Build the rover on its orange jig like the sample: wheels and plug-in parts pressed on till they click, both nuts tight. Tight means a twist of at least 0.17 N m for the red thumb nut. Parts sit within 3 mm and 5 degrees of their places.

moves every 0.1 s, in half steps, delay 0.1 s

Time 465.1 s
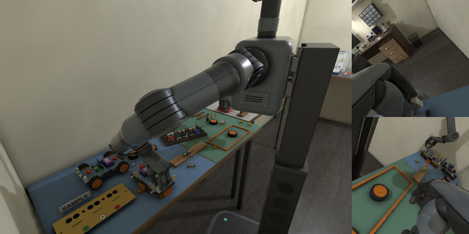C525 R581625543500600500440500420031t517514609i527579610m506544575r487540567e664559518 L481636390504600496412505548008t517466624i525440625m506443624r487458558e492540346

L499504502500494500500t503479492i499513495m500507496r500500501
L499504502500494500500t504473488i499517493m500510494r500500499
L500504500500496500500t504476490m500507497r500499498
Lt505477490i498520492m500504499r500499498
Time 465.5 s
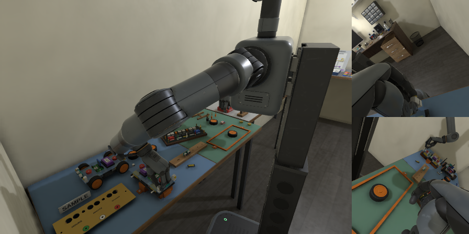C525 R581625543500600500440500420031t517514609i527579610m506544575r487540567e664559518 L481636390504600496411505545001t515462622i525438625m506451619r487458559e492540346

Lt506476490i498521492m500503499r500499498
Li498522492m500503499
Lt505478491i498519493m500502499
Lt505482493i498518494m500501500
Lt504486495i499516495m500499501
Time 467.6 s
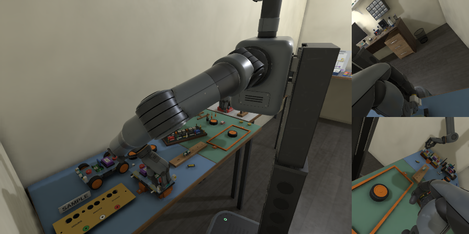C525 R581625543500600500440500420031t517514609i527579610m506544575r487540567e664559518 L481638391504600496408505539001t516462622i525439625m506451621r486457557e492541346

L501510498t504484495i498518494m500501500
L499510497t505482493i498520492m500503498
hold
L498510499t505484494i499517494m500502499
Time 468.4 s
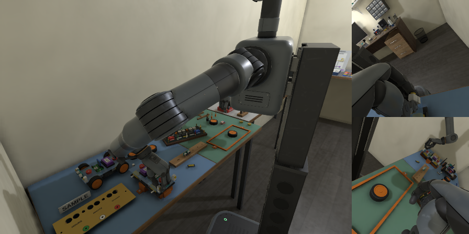C525 R581625543500600500440500420031t517514609i527579610m506544575r487540567e664559518 L481639391504600496408505539000t516461622i525440626m506451621r486457557e492542347

L498502499500492500500t499500500i500501500m500500499
L498502499500490500500t500501500i500499500m500499499
L498502499500488500500
L500500500501490498500
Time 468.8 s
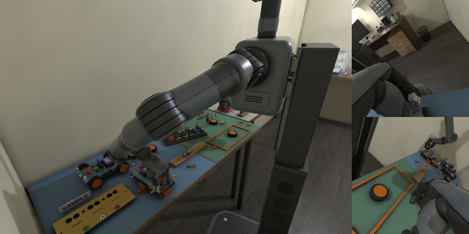C525 R581625543500600500440500420031t517514609i527579610m506544575r487540567e664559518 L481639391504600496406505534002t515463622i525438626m506450620r486457557e493542346

hold
L500500500t500499500i500501500
hold
Lt501498499i500502499
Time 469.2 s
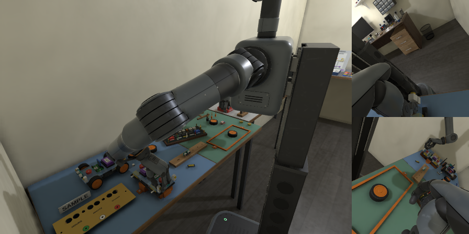C525 R581625543500600500440500420031t517514609i527579610m506544575r487540567e664559518 L481639391504600497405505530003t516463622i525438626m506450620r486457557e493542346

Lt501502499i500499499m500497500
Lt501509500i501493498m500488502r500501504
Lt501512501m500487504r500502506
Lt500508502i500496500m500489504r500502507
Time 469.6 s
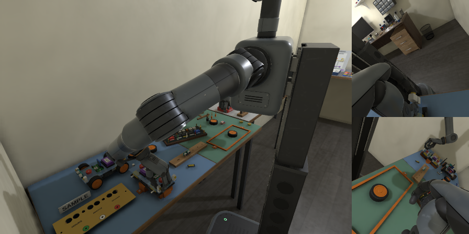C525 R581625543500600500440500420031t517514609i527579610m506544575r487540567e664559518 L481639391505600497405505531013t517468622i525434624m506442621r487458559e493542346

Lt500503501i500500501r500501505
Lm500497501r500500503
L503494499i500502500r500500502
L503476499m500498500
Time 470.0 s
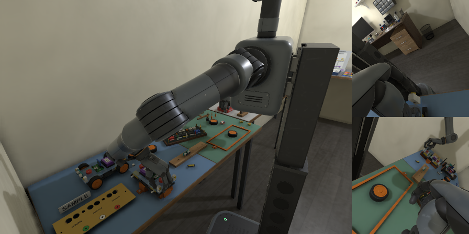C525 R581625543500600500440500420031t517514609i527579610m506544575r487540567e664559518 L481639391504600497405505531023t517473623i525432625m506435624r487459565e493542346

L503462499
L504466498501504503500
L509478494501508503500
L510490492502510501500
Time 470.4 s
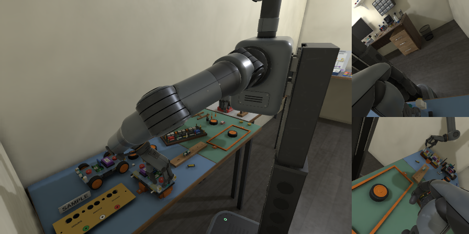C525 R581625543500600500440500420031t517514609i527579610m506544575r487540567e664559518 L482632390503600497405504532023t517473623i525433625m506433624r487460566e494538344

L511498490503512502500
L511502490502512504500
L511502490502512504500
L511500490502512501500
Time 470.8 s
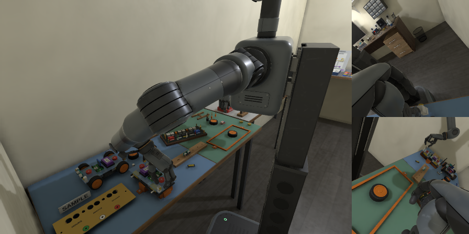C525 R581625543500600500440500420031t517514609i527579610m506544575r487540567e664559518 L484632389501600499409501541023t517473623i525433625m506433624r487460566e495535342

L511500490502510501500
L506500494502506501500
hold
hold
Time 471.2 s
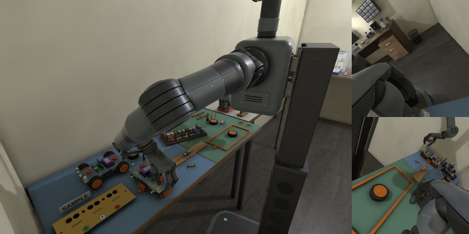C525 R581625543500600500440500420031t517514609i527579610m506544575r487540567e664559518 L486631387500600500411500546023t517473623i525433625m506433624r487460566e496534341

L497504501
L498506499
L500506500
L500506500
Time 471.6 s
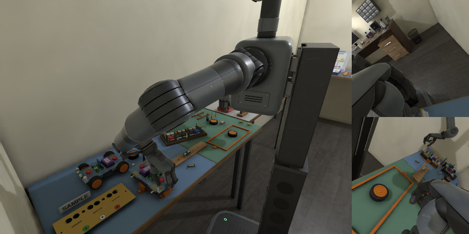C525 R581625543500600500440500420031t517514609i527579610m506544575r487540567e664559518 L485632387500600500411500546023t517473623i525433625m506433624r487460566e496534341

L500508500
L503512499
L503516499
L504520498
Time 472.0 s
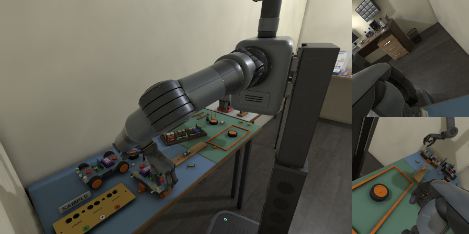C525 R581625543500600500440500420031t517514609i527579610m506544575r487540567e664559518 L485633387499600500411499546023t517473623i525433625m506433624r487460566e496534341

hold
Lt499500501
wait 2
L502522497t498500501
L504526498
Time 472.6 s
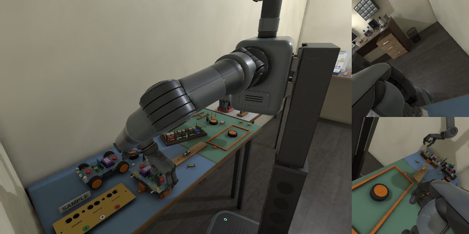C525 R581626543500600500440500420031t517514609i527579610m506544575r487540567e664559518 L485633387498600501411498546023t518473624i525433625m506433624r487460566e496534341

L504528498
L506532499
hold
L505532496t497502500
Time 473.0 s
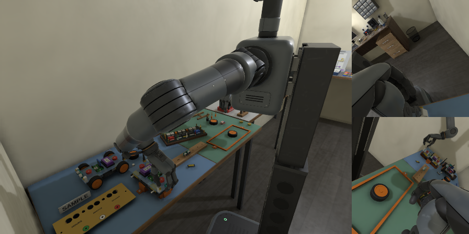C525 R581626543500600500440500420031t517514609i527579610m506544575r487540567e664559518 L485633388496600501411497546022t518472624i525433625m506433624r487460566e496534341

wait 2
Lt496501501
L505530496
L505528496
L502520497
L499512497t496501501
L498504499t496501501
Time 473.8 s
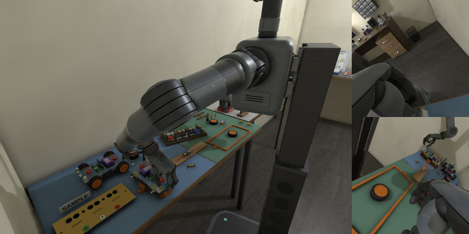C525 R581626543500600500440500420031t517514609i527579610m506544575r487540567e664559518 L486633387497600501411497546023t517473624i525433625m506433624r487460566e496534340

L497498501
L499492502
L501484503t499502500
L502478501t502500499
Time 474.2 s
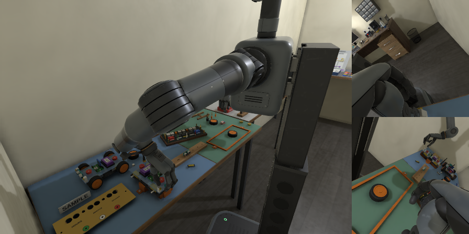C525 R580625543500600500440500420031t517514609i527579610m506544575r487540567e664559518 L485632387499600500411499546024t514474624i525433625m506433624r487460566e496534341

L501480498t503499499
L501488498
L500496500
hold
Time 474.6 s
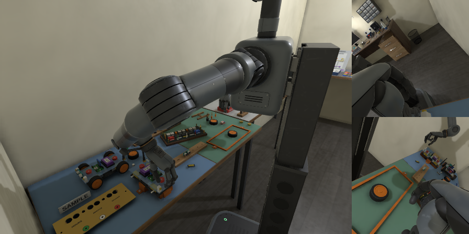C525 R581625543500600500440500420031t517514609i527579610m506544575r487540567e664559518 L485628387500600500411500546023t516473624i525433625m506433624r487460566e496532340

hold
L507492519500502500500t500503500i500498500m500498500
L514486537500504500500
L523490561500508500500i500498500
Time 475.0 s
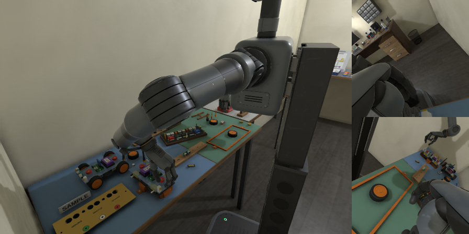C525 R581625543500600500440500420031t517514609i527579610m506544575r487540567e664559518 L486628388500600500411500546024t516474623i525433625m506433624r487460566e496532340

L530498580500510500500
L534504592500510500500e466544552
L536508593500510500500
L534512592500510500500
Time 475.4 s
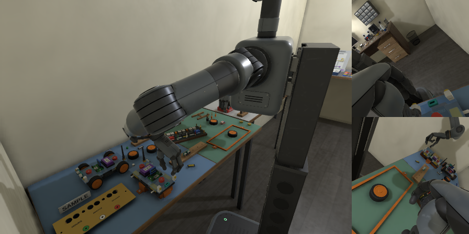C525 R581625543500600500440500420031t517514609i527579610m506544575r487540567e664559518 L492627404500600500415500552028t516476623i526431625m506431624r487460566e491539348

L534514592500510500500
L534514592500510500500
L534516592500510500500
L537518592500512500500
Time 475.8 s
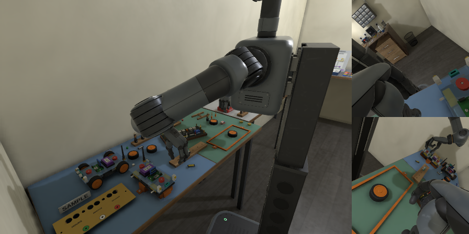C525 R581625543500600500440500420031t517514609i527579610m506544575r487540567e664559518 L499629424500600500419500559028t516476623i526431625m506431624r487460566e485550364

L537520592502512501500
L536522590502510501500
L534524589500510500500
L532526586500510500500
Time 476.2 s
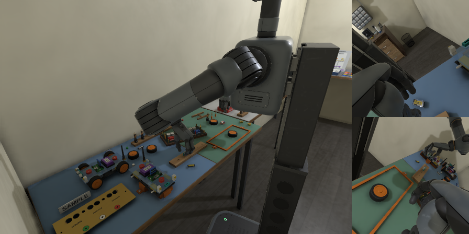C525 R581625543500600500440500420031t517514609i527579610m506544575r487540567e664559518 L507634444500600500424500565028t516476623i526431625m506431624r487460566e483560383

L530528577502508501500
L522528556503506499500
L515526533503504499500
L505516515502502501500
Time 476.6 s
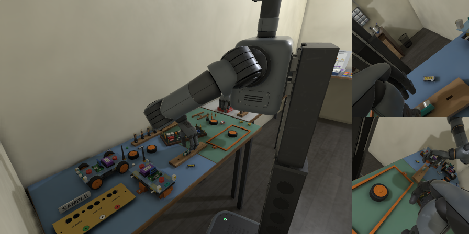C525 R581625543500600500440500420031t517514609i527579610m506544575r487540567e664559518 L513640460500600499428501570028t516476623i526431625m506431624r487460566e487565401

hold
hold
hold
L492512490499500497500
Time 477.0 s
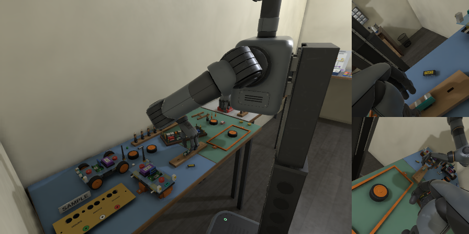C525 R581625543500600500440500420031t517514609i527579610m506544575r487540567e664559518 L514642462499600500429500570028t516476623i526431625m506431624r487460566e488566404

L484526483498502496500
L488530485
L495526492
L499518497
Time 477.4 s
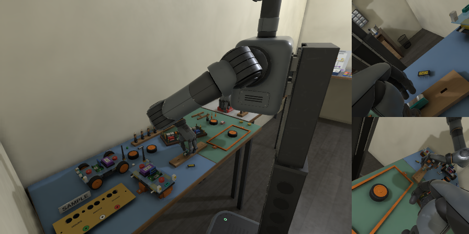C525 R581625543500600500440500420031t517514609i527579610m506544575r487540567e664559518 L512646460501600499430502571028t516476623i526431625m506431624r487460566e488567403

L500506500501500498500
hold
hold
L500500500t501497500i500503500m500502500
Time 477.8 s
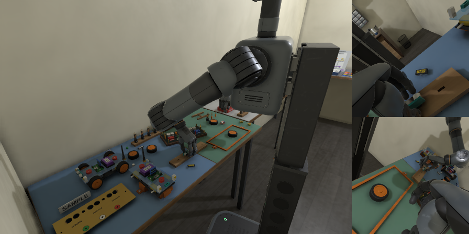C525 R581625543500600500440500420031t517514609i527579610m506544575r487540567e664559518 L512648460502600499430502571028t516476623i526431625m506431624r487460566e489568403

Lt501494500i500505500m500505500
Li500505500
Lt500496500i499505500m500505500
Lt500496500i499505500m500505500
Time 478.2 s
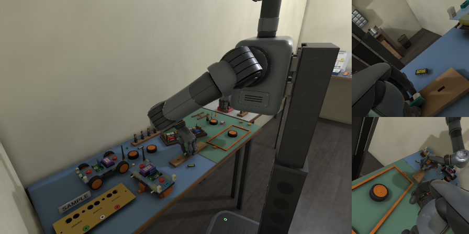C525 R581625543500600500440500420031t517514609i527579610m506544575r487540567e664559518 L512648460502600499430502571019t517471623i525435625m506435624r487460566e489568403

Lt500496500i499506500m500505500
Lt500496500m500505500
Lt502482493i499509496m500508496r500500499
Lt505463482i499518492m500516491r500500497
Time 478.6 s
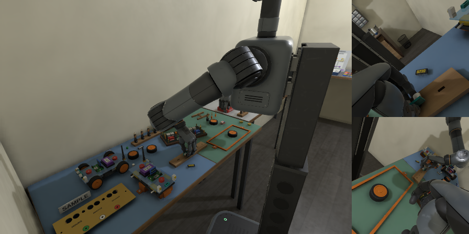C525 R581625543500600500440500420031t517514609i527579610m506544575r487540567e664559518 L512648460502600499430502571012t517469624i525440625m506440625r487460566e489568403

Lt506456475i498522489m500519488
Lt506457475i498524489m500520488r500500497
Li498524488r500500497
Lt507460476i498523489
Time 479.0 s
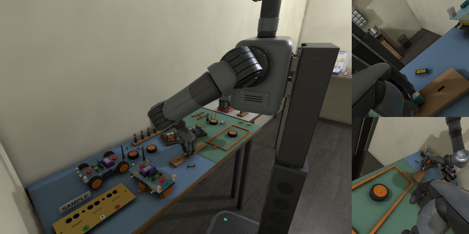C525 R581625543500600500440500420031t517514609i527579610m506544575r487540567e664559518 L512648460502600499430502571008t516465623i525441625m506441624r487460563e489568403

Lt507462479i498522490m500519489r500500497
Lt506465481i498521491m500518490
L500496500t506467483i498519491m500517491r500499497
L497478493t505468484m500516491
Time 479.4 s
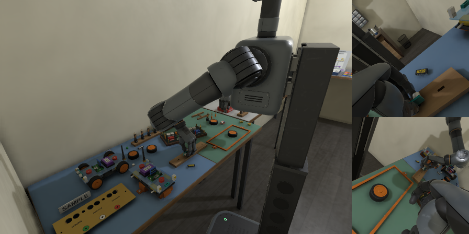C525 R581625543500600500440500420031t517514609i527579610m506544575r487540567e664559518 L512648460502600499430502571008t516465623i525440625m506440624r487459560e489568403

L494458482t505469485i499518492m500515492r500499498
L485448456r500499499
L474448428t505468484m500516491r500499499
L469452410
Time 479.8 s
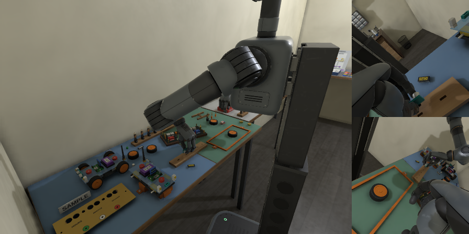C525 R581626543500600500440500420031t517514609i527579610m506544575r487540567e664559518 L510641455502600499430502571009t517466623i525440624m506440624r487458557e485564397

L468458404t505467483i498519491
L468462404500500500500t505466482i498520491m500517491
L466464403t506465482
L466468403499498502500t506464481i498521491m500518490
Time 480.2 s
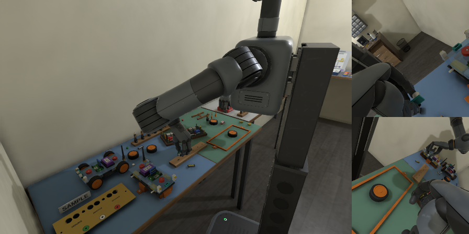C525 R580625543500600500440500420031t517514609i527579610m506544575r487540567e664559518 L503631435502600500430501571009t517466622i525440624m506441624r486457557e482555376

L466474403
L465480401
L464486400
L466500403
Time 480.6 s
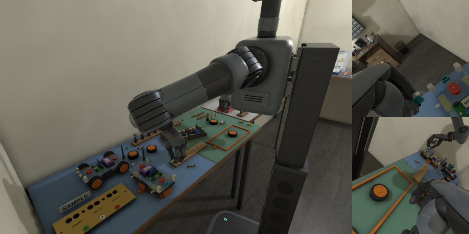C525 R581625543500600500440500420031t517514609i527579610m506544575r487540567e664559518 L496625414501600500429500570009t517465622i525440624m506441624r486457557e485543357

L470518413499500502500
L480532441t506465482
L490538470
L495526490
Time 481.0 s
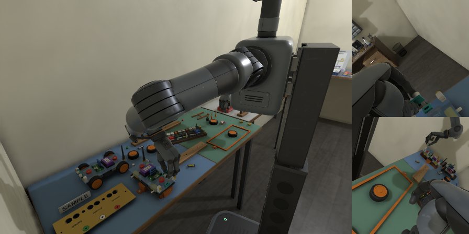C525 R581625543500600500440500420031t517514609i527579610m506544575r487540567e664559518 L489628396500600500429500570009t517465622i525440624m506441624r486457557e491536347

hold
hold
L502500501
hold
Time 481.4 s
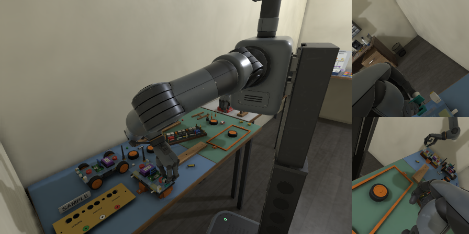C525 R581625543500600500440500420031t517514609i527579610m506544575r487540567e664559518 L489631395500600500429500570009t517465622i525440624m506441624r486457557e491537347

L498508503496500495500
L497514508494500491500
L499514506
L501508503498500499500
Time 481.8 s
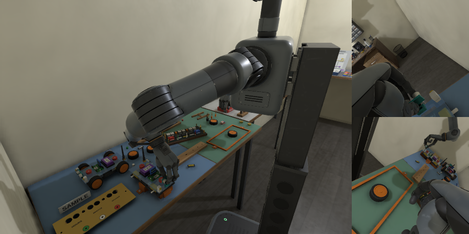C525 R581625543500600500440500420031t517514609i527579610m506544575r487540567e664559518 L489633396503600497429504570009t517465622i525440624m506441624r486457557e490539349

L503506499
L503504499
L503506499
L502506501
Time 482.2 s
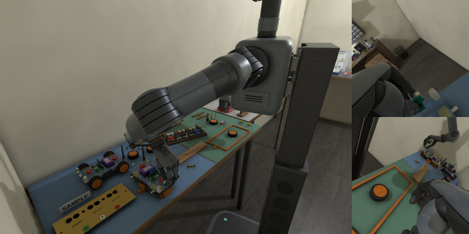C525 R581625543500600500440500420031t517514609i527579610m506544575r487540567e664559518 L489634396504600497429505570009t517465622i525440624m506441624r486457557e490541350

L502506501
L500504500
L498506499
L498508499
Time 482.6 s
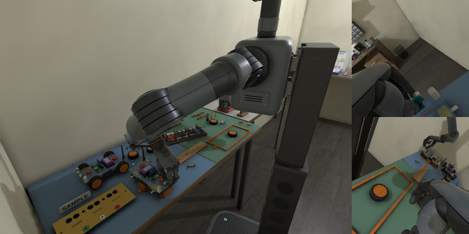C525 R581625543500600500440500420031t517514609i527579610m506544575r487540567e664559518 L489635396504600497429505570009t517465622i525440624m506441624r486457557e490541350

hold
L499504502
hold
hold
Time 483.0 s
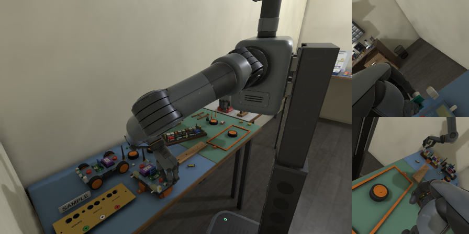C525 R581625543500600500440500420031t517514609i527579610m506544575r487540567e664559518 L489636396504600497429505570009t517465622i525440624m506441624r486457557e490542350

L499502502
L499506502
L500508500
L500510500
L499514502
L499518502
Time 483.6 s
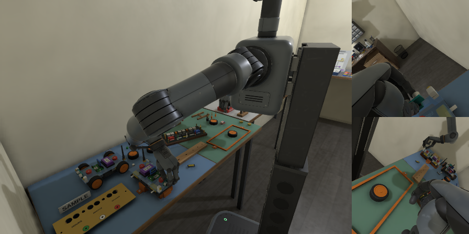C525 R581625543500600500440500420031t517514609i527579610m506544575r487540567e664559518 L489637396504600497429505570008t517465622i525440624m506441624r486457557e489542350

Lt505464481
Lt505463480
Lt506462479i498522490
Lm500519490
L500516500
L500520500
L500524500
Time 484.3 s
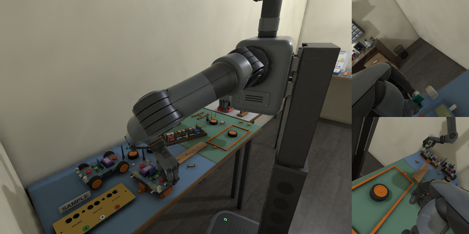C525 R581625543500600500440500420031t517514609i527579610m506544575r487540567e664559518 L489637396504600496429505570008t517465622i525440624m506440624r486457557e489542351

L500526500
L500530500t506461478i498523490
L500532500
L499532502t506460477i498524489m500521489
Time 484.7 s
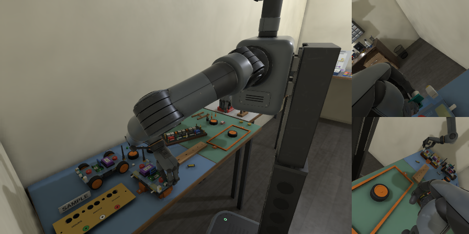C525 R581626543500600500440500420031t517514609i527579610m506544575r487540567e664559518 L489637396504600496429505570008t517464622i525439624m506440623r486457557e489543351

Lt506460476
L500532500t506459475i498525488
Lt507459475i498526488m500522488
Lt507459474
Lt507458473i498527487m500523487
Lt507457472m500524487
L500530500
L500520500i498528487
L500510500
L500506500
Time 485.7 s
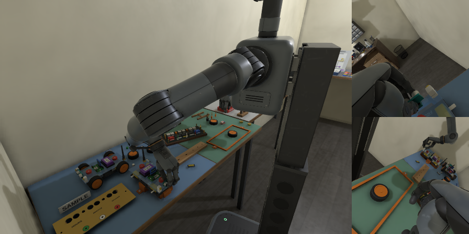C525 R581626543500600500440500420031t517514609i527579610m506544575r487540567e664559518 L489637396504600496429505570008t517464621i525439625m506440623r486457557e489543351

L500502500
L500498500t507458474i498527488m500523488
L500498500t507459475i498526488m500522488
L500498500t507460476i498525488
Lt507462478i498524489m500521489
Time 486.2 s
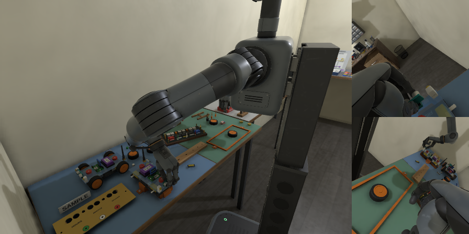C525 R581625543500600500440500420031t517514609i527579610m506544575r487540567e664559518 L489637396504600496429505570008t517464622i525439625m506440624r486457557e489542351

Lt506463479i498523490m500520490
Lt506463480
Lt504471487i499517493m500515493
Lt501489497i500506498m500505498
L499500502t500500499i500499500m500499500
L499502502t500501499i500499500m500499500
L500500500i500499500m500499500
